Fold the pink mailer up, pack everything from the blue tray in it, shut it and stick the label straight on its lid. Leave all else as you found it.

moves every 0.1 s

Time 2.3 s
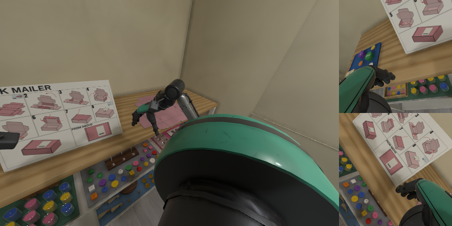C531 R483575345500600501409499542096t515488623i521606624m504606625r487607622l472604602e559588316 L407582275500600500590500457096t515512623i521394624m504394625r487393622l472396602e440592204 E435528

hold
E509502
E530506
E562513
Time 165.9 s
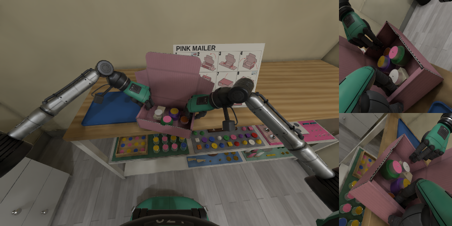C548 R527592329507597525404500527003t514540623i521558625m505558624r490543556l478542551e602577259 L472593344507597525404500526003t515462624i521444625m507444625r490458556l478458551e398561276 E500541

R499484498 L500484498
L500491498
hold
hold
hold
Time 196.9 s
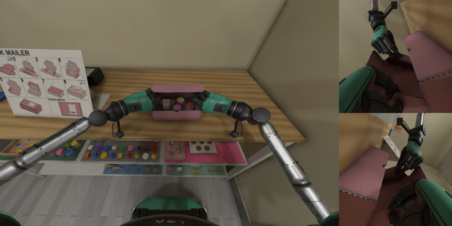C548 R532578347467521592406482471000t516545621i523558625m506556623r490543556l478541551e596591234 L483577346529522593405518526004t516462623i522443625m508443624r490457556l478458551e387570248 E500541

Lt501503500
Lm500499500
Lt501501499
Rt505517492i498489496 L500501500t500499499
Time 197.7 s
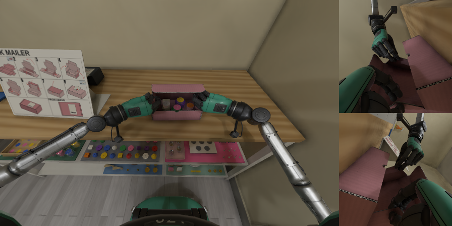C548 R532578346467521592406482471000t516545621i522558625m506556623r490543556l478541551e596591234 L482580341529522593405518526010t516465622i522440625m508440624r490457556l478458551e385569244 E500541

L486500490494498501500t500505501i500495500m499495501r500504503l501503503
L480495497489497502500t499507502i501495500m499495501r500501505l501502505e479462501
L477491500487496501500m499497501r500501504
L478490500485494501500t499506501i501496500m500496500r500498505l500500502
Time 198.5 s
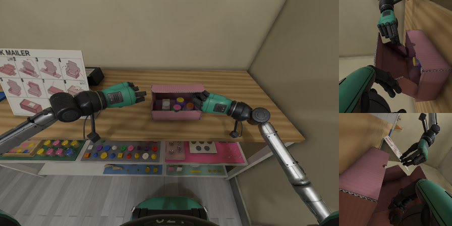C548 R532578347467521592406482471000t516545621i522558625m506556623r490543556l478541551e596591235 L464573340508560579403522493029t515475624i524431625m507431625r490460565l478461557e379560242 E500541

L482477510477480498500t500505500i500495500m500495500
L483479509478481498500
L490488505486488499500l501500501
hold
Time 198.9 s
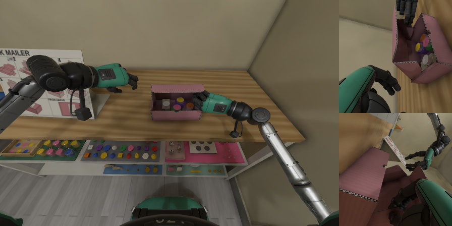C548 R532578346467521592406482470000t516545621i522558625m506556623r490543556l478541551e596591234 L457565343492581559409518463039t515480624i524426625m507426625r490460566l478461559e383561253 E500541

hold
hold
L509480504491489498500t500505500i500495500m500496500
Rt506517492i499488495 L519460507483477496500t500503500i500497500m500497500
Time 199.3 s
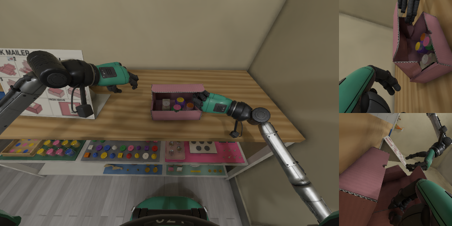C548 R532578347467521592406483470000t516545621i522557625m506556623r490543556l478541551e596591235 L459563343489584553412516456041t515481624i524425625m507425625r490460566l479461559e386562259 E500541

L526457508480473495500t500507500i500493500m500493500
L529466507480473495500t500502500i500498500m500498500
L533479505480473496500t500505500i500496500m500496500
L536492504480473496500e547476541
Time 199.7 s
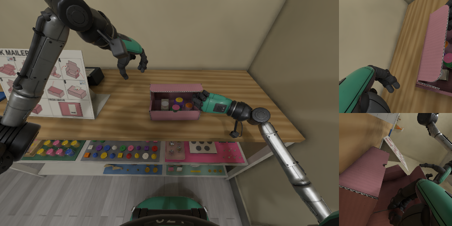C548 R532578346467521592406483470000t516544621i524557625m506556623r490543556l478541551e596591235 L470549345480596519438502422051t515486624i524420625m507420625r490460566l479461559e407555286 E500541

L538500504481474496500e538470531
L538502504481474496500t500501500e532465524
L538504505481473495500e532465519
L538508505481473495500e532468515
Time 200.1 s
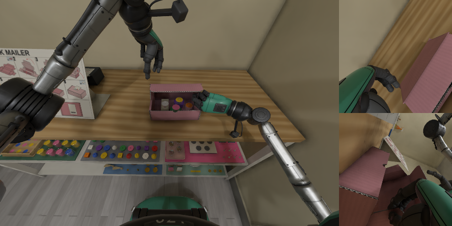C548 R532578346467521592406483470000t516544621i524557625m506556623r490543556l478541551e596591234 L487549345486597482473479406055t515489624i524418625m507418625r490460566l479461559e423540297 E500541

L538518506482475495500e531474511
L536526506484478496500e528482507
L524526503491487497500e515493503
Rt505513495i498492497m499491496 L510522499e501503500
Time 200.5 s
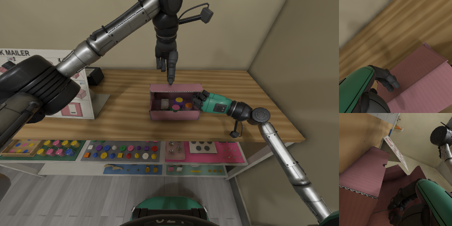C548 R532578346467521592406482470000t516545621i524557625m506556624r490543556l478541551e595591234 L502559346499591458501458409055t515489624i524418625m507418625r490460566l479461559e434532301 E500541

Rt502504499i499497499m500497499 L502512498
Rt500499500i500501500m500501500 L499504499500500499500
Rt500499500i500501500
Rt500498500i500502500m500502500 Lm499500501
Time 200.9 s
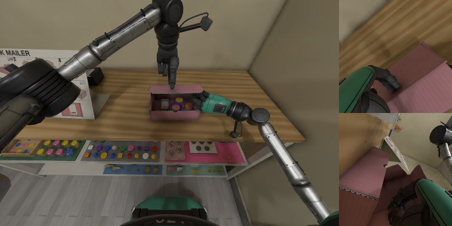C548 R532579346467522592406482470001t516543621i523558625m506558624r490543556l478541551e596591234 L502562345501591458501458409055t515489624i524418625m507418625r490460566l479461559e433534300 E500541

Rt500498500i500502500m500502500
hold
Rt500499500
R499500499m500500499
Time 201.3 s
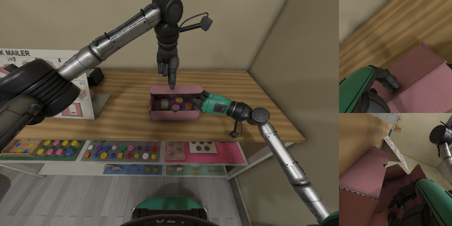C548 R532579347467522592406482470005t517540622i523560625m506560624r490543556l478541551e595591234 L502562345501591458501458409055t515489624i524418625m506419625r490460566l479461559e433534300 E500541

R500503492m500499500
R501507485t500500499
R505508482 Lm500499500
R511505484498500500500t500498499i500502500m500502500 L500500499m500498500
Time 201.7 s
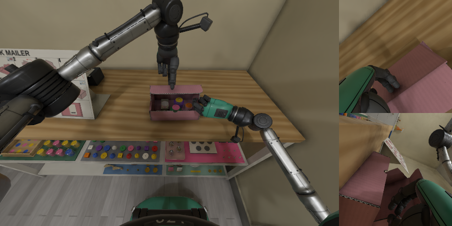C548 R533581341467522592406482470005t516539621i523560625m506559624r490543556l478541551e596591228 L502562345501591458501458409055t515489624i524418625m506418625r490460566l479461559e433534300 E500541

R526498492488502498500t499491501i500505500m500506500r500499502l501498503 L500501498502500500500
R538490501477504495500t499491503i500504500m500505501r500498506l501498506 L500502498504500500500i500499500m500499501
R537486512472505494500t499487503i500508500m500509501r500498504l500499504 L500502498504500500500m500499501
R531486521471505494500t499493502i500504500m500504501r500498506l500500502 L500502497503500500500
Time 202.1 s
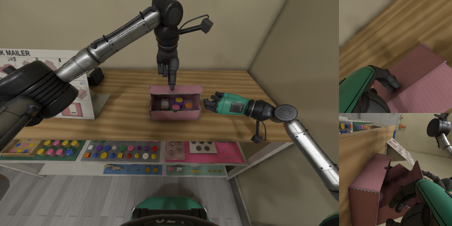C548 R546579341473548583404481480020t515530623i523566625m506565625r490541560l479540556e609580232 L502562345501593463501463407056t515489624i524418625m506417626r490460566l479461559e431535300 E500541

R526486526470505495500t500490501i500508500m500508500r500499505l500500502 L500503497503500500500
R522486529470506494500t500497500i500501500m500502500r500499505 L500503497504500500500t500501500
R513489535472505493500t500493500i500506500m500507500r500500502e485485564 L500502497504500500500m501499500
R502492540474504492500t500498500i500501500m500501500r500500501l500500502e466493571 L500502497503500500500
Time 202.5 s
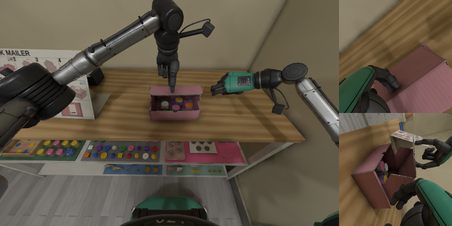C548 R556575353484581556401484496034t515522624i523571625m506572625r490540565l478539557e611568256 L502563344500595468501468405057t515489624i524418625m506416626r490460566l479461559e429535300 E500541

R491494544476503492500t500493500i500507500m500506500 L500502499502500500500m501500500
R486495545478502491500t500490500i500510500m500510500 Lm500501500
R479497542481502491500t500495500i500505500m500505500l501500501 Lm500501500
R469500537485502493500t500493500i500506500m500507500 Lm500501500
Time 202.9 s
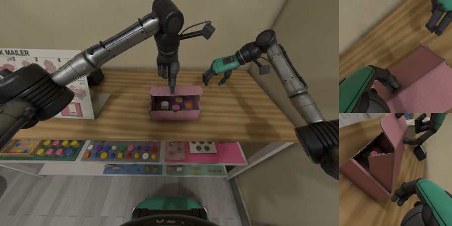C548 R552575370496597524400495503052t515513624i524581625m506581625r490540566l478539559e592557285 L503564343500596470501470404058t515489624i524418625m507416625r490460566l479461559e429536299 E500541

R459504528491501495500t500492500i500507500m500507500 Lm500501500
R451507517497500497500
R447510510i500505500
R447513507 Lm499502500
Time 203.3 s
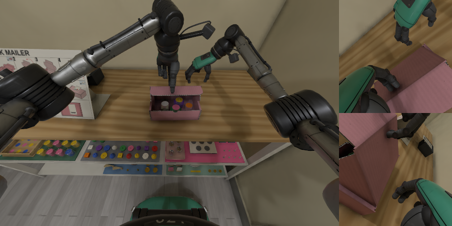C548 R533578379501599515400501505066t515506624i524587625m506587625r490540566l479539560e574549296 L503564344500595470501470405058t515489624i524418625m507416625r490460566l479461559e429536299 E500541

R453521504m500501500
R463534499
R476534496 L500500499
R489519497
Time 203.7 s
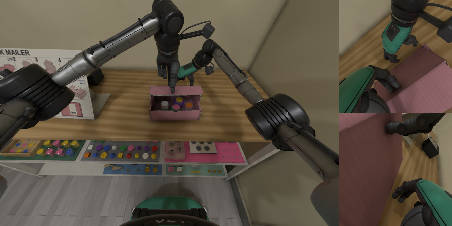C548 R518590379502599515400501505068t515505624i524588625m506588625r490540566l479539560e566554296 L503564344500595470501470405058t515489624i524418625m506416625r490460566l479461559e429536299 E500541

hold
Lm500503499
hold
hold
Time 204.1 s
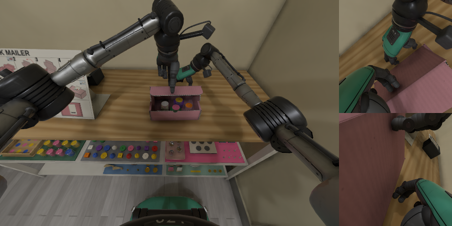C548 R517591379501599516400500505068t515505624i524588625m506588625r490540566l479539560e565555296 L503564343500595470501470405057t515489624i524418625m506418625r490460566l479461559e429536299 E500541

Lm500502500
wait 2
R498499496 L498502497507499500500m500501500
R496499494500499500500 L496504495514499500500i500499500m501500501
R495499492 L494505494517499501500
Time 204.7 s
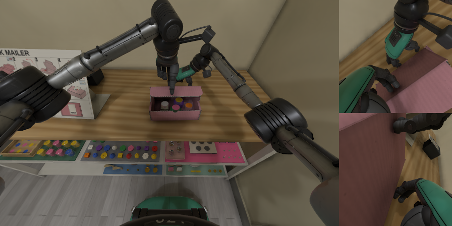C548 R516591378501599516400500504068t515505624i524588625m506588625r490540566l479539560e566556295 L502564343500598480502480402057t515490624i524417625m506418625r490460566l479461559e425537298 E500541

R495499493500499500500 L495505494517499501500
R497500496 L497505496515499500500m500499500
R499500498 L499506498513500500500
L500507499512500500500e492501497
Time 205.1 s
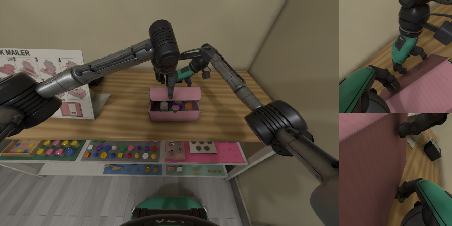C548 R515591376501599516400500503068t515505624i523588625m506588625r490540566l479539560e567557295 L500567342500600503502503400059t515491624i524417625m507417626r490460566l479461559e420539296 E500541

Ri501501500 L500508499512500500500t499499501
Ri502501500 L500509501514500501500t500498501
L500512504515500501500t500496500i500502500m499502499
L500513506513500500500t500492499i500504500m499504499
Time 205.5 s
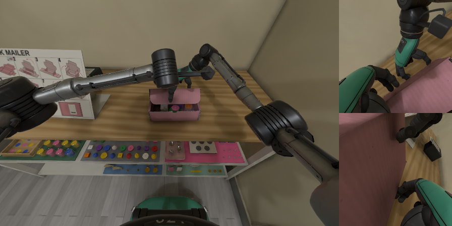C548 R515591376501599516400500504068t515505624i523588625m506588625r490540566l479539560e567557295 L501570343499597523502523403060t515492625i524417625m507417625r490460566l479461559e417540295 E500541

L499513508511500500500t501483499i499508500m500507499r500500497l500500498
L499511511508500500500t501491500i500503500m500503500
Ri502501500 L499509512506500500500t501495500m501500500r500500497l500500497
L499510508505499500500m500498500r500499498l500499498
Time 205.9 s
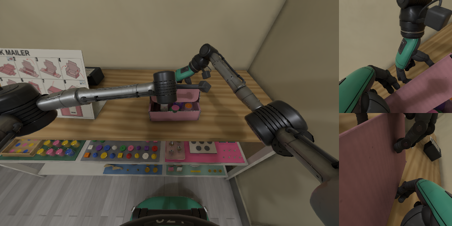C548 R515591376501599516400500504068t515505624i523588625m506588625r490540566l479539560e567557295 L501574347500594535502535406048t515484624i523422625m506422625r490460562l479461557e416543294 E500541

L499512502505499500500t501500500i500501500m500500501r500500502l500500502
Ri503501500 L499514498504500500500i500501500r500500506l500500502
L499514496503500500500m500500501l500501503
L500512496t501492499i500502500m500502499r500500502l501500501e500503499
